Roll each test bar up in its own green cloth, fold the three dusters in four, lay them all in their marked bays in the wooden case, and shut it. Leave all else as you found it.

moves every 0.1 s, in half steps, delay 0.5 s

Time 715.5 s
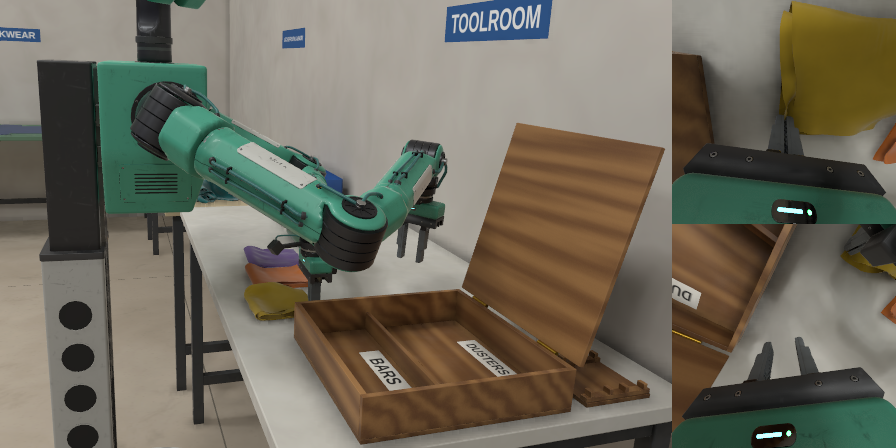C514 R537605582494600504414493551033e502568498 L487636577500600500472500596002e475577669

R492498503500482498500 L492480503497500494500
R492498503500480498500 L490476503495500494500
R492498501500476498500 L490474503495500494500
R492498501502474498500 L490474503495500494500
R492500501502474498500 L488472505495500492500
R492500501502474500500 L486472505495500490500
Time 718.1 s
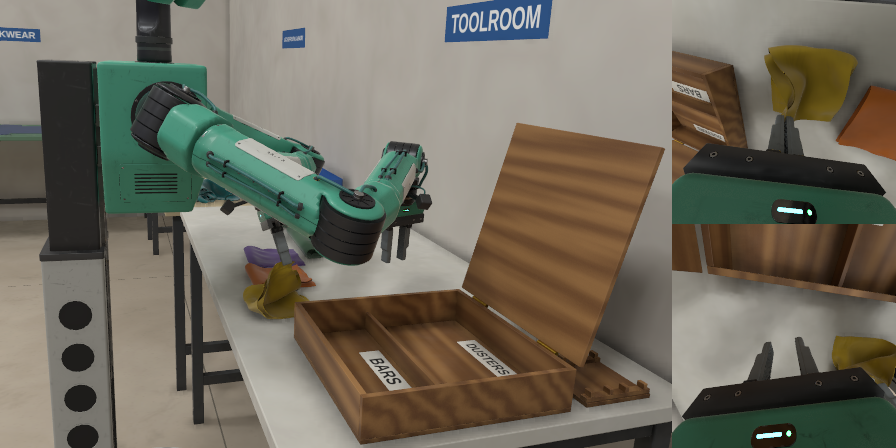C514 R528606582497600504421500438033e500565493 L472612586533592478477530593002e473572688

R472512499502466498500
R470516499504466498500
R468516497502466496500
R465518495502466496500 L498498500
R464520497502466498500
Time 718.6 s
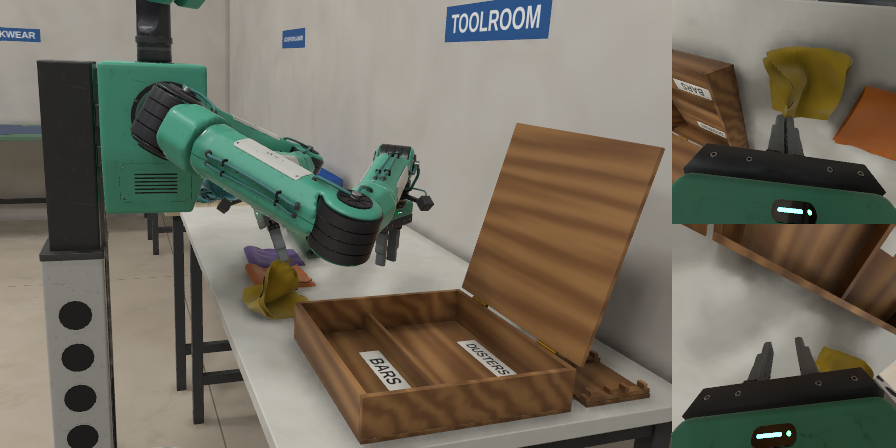C514 R524608582497600505442502418033e499565491 L470611588535591477478532592002e473573690

R464520497502466498500
R464520497502466498500
R464522497502466498500
R466522497502468498500 L498498500500500498500
R466520497502470498500
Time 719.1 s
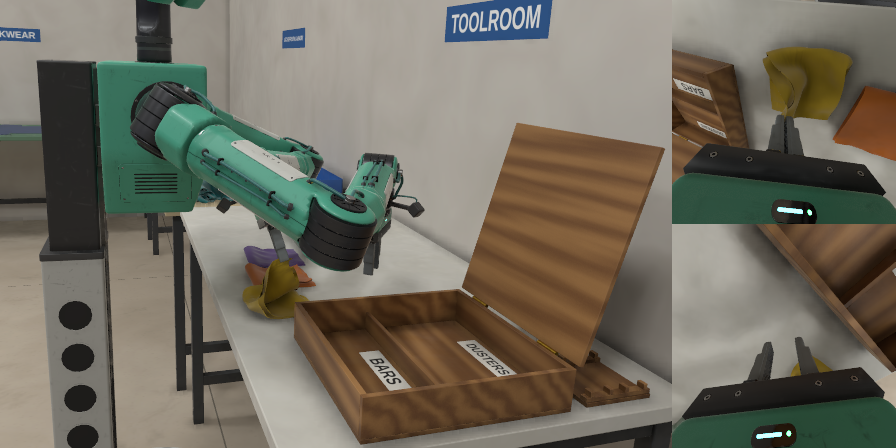C514 R516613581498600506471506404033e496565487 L470611587535591477478532592002e473573690

R468518497502474498500
R470518497500476498500 L496500502
R474516496500478498500
R476512498502480498500
R480510498502484500500
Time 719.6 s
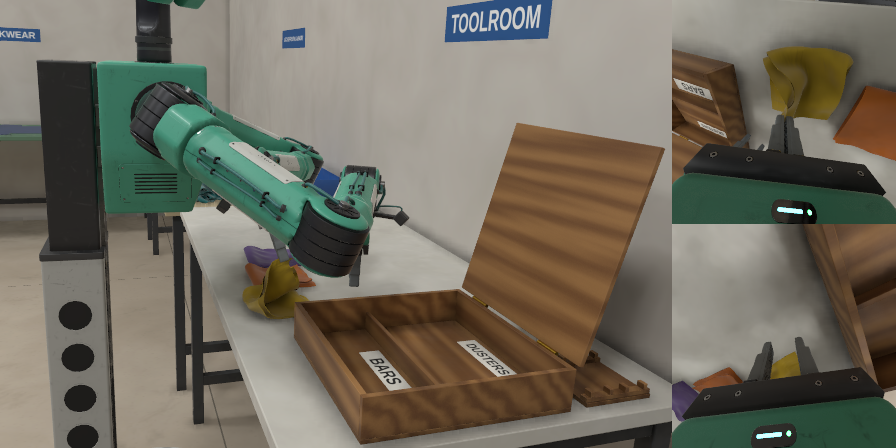C514 R507619580498600508502508400033e493567484 L470611587535591477478532592002e473573690

R484508499500486500500
hold
R496500502
hold
hold
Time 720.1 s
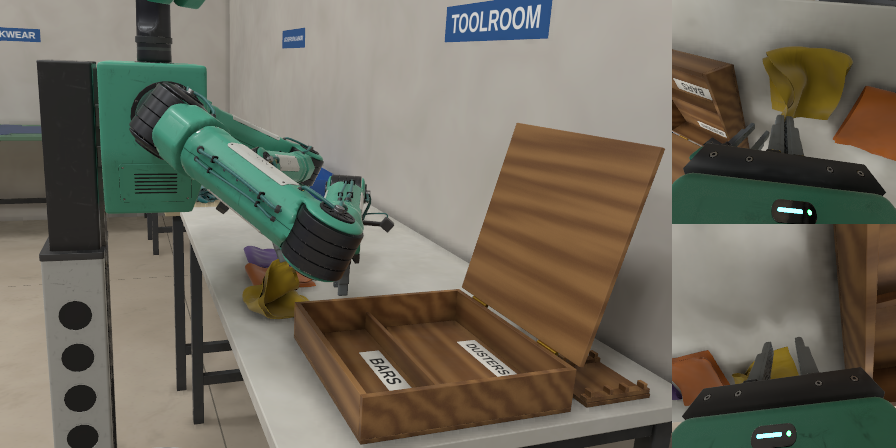C514 R500623578498600509523509403033e491568482 L470611588535591477478532592002e473573690

R498496500500500500520
hold
hold
hold
R496498502500500500521
hold
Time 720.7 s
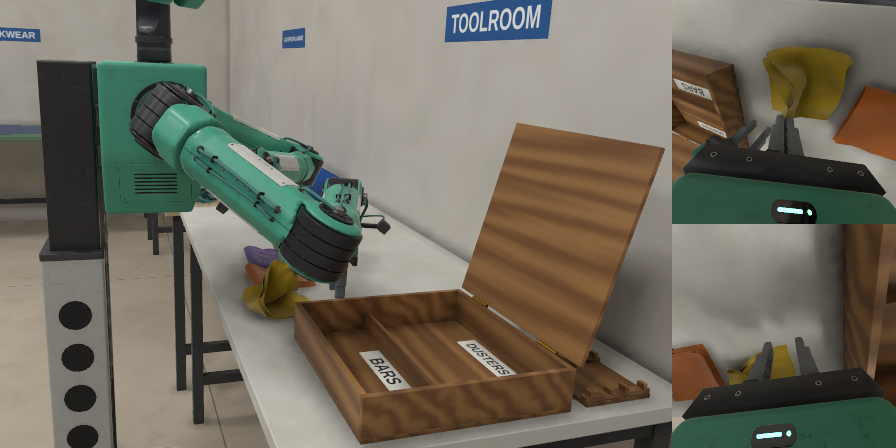C514 R498624578497600508527509404033e490568482 L470611587535591477478532592002e473573690

hold
hold
R498500500500500500521
hold
hold
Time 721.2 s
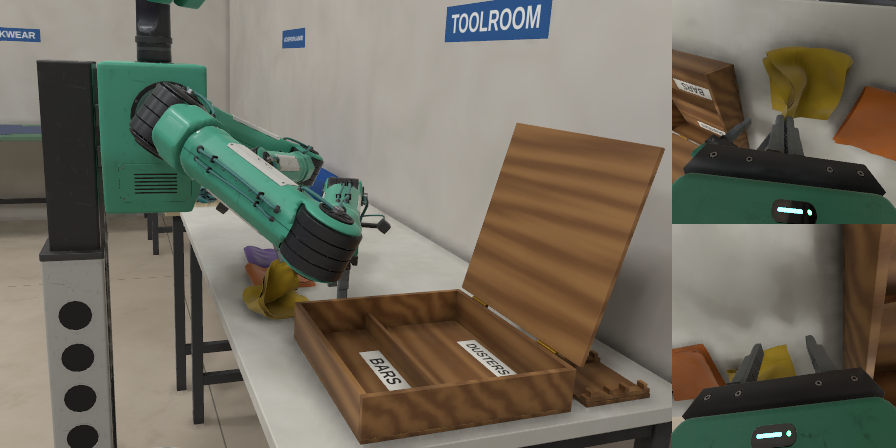C514 R498624578497600508527509404073e490568481 L470611587535591477478532592002e473573690

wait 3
R492502501498500498484
R486506499498500498468
R480512500498500498500
R476514498496500498484
R476516498
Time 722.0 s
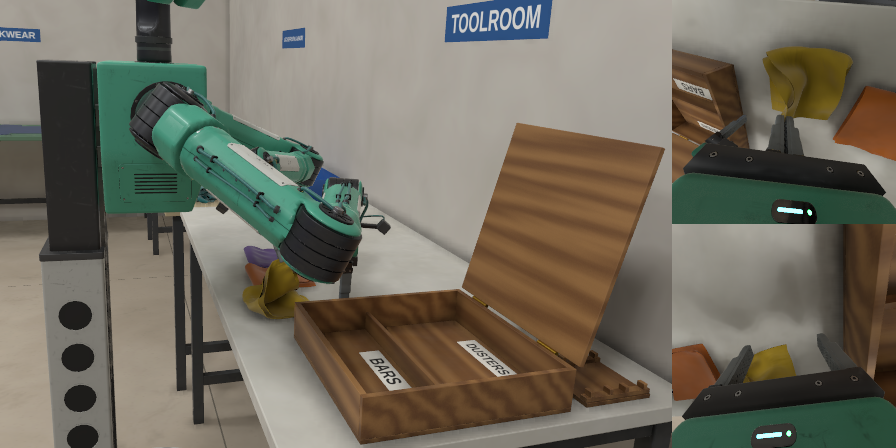C514 R498624578497600508527509404095e490568481 L470611587535591477478532592002e473573690

R476516498496500500484
R480516500
R484516501
R488518501
R490518501500500498496
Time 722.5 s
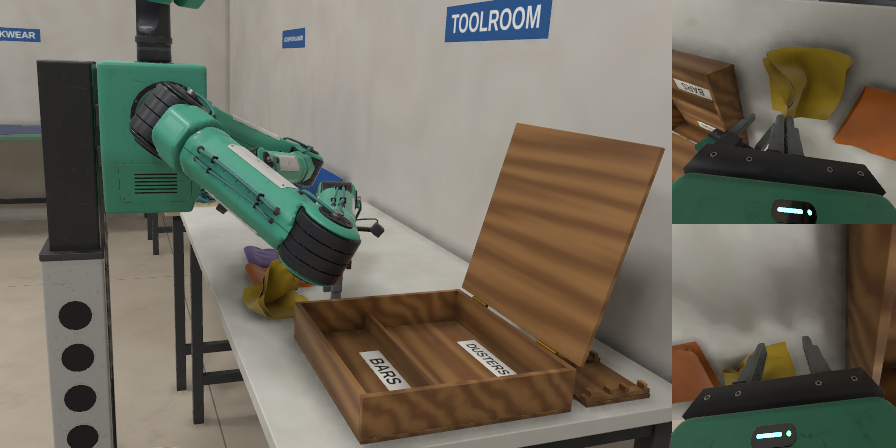C514 R495627578498600506528507404047e490570482 L470611587535591477478532592002e473573690

R492516501
R494512503
R496506502
hold
hold
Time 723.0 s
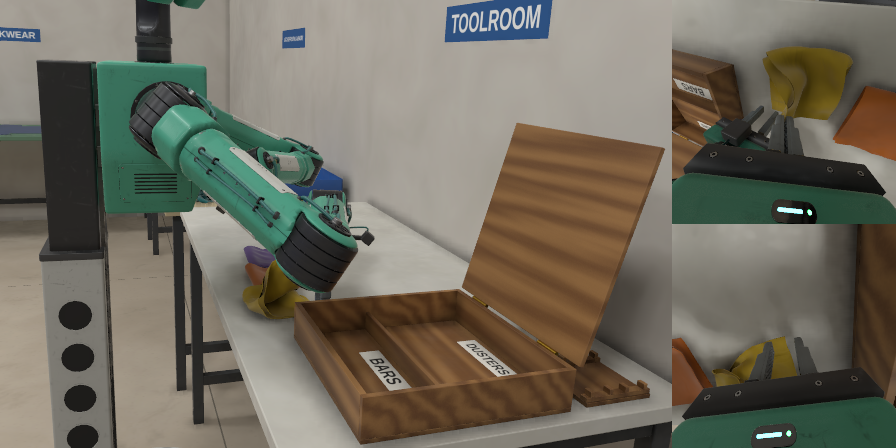C514 R491632577498600505528505404031e489573482 L470611587535591477478532592002e473573690

R496504500
R496508500
hold
hold
R498502500498500500500
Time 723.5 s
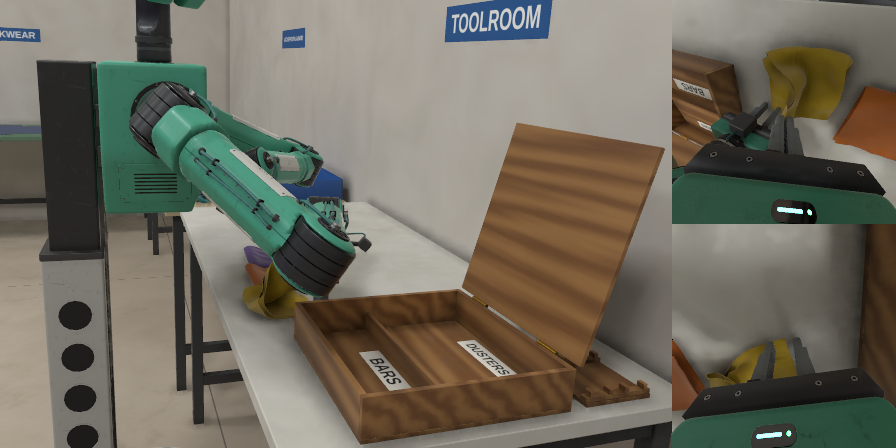C514 R490635578499600505528505404027e488574483 L470611587535591477478532592002e473573690

hold
hold
R498502502500500500497
R498502504500500500494
R496502504
R496502504500500500497
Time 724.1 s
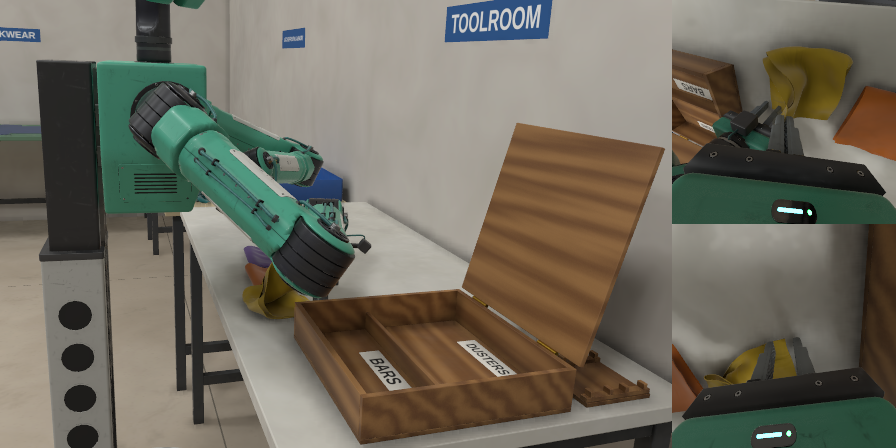C514 R489636577499600504528505404027e488574483 L470611587535591477478532592002e473573690

R497502506
R497502506498500498496
R497502506
R497502506500500500496
R497502506
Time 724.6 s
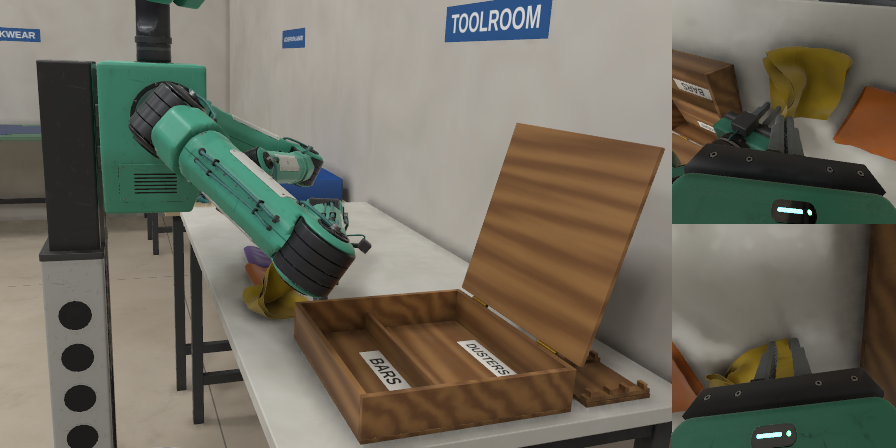C514 R489636578498600505528505404018e488575483 L470611587535591477478532592002e473573690

R496502504500500500496
R497502506
R495502507500500500497
R495502507
R495504507
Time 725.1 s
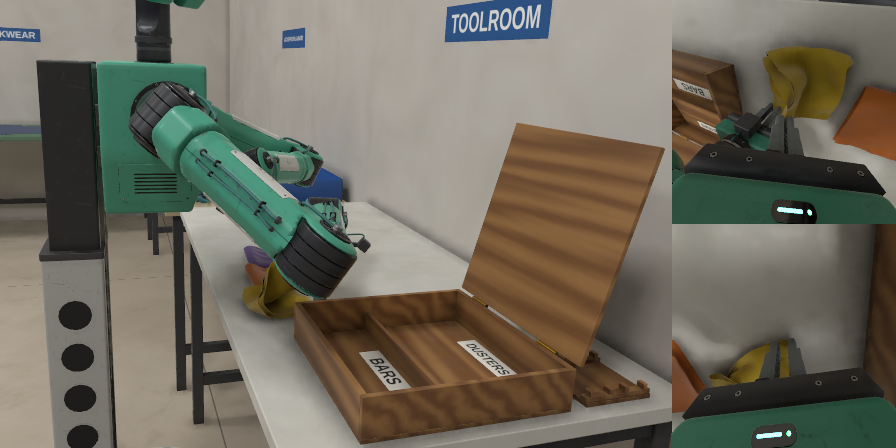C514 R489636579498600504528505404012e489575484 L470611587535591477478532592002e473573690

hold
R496500504
hold
R498502504
hold
